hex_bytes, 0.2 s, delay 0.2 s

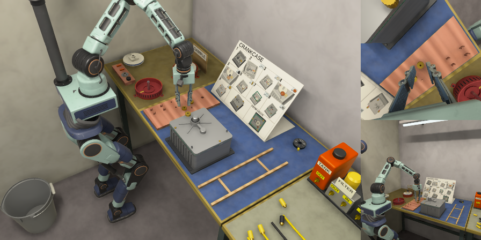R 17 993 1152, 1 100 -2, -100 1 -7, 35. Base. Camera 1061, 0 70 72, 100 0 0

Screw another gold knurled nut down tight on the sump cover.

803801808800800800BE2800800800
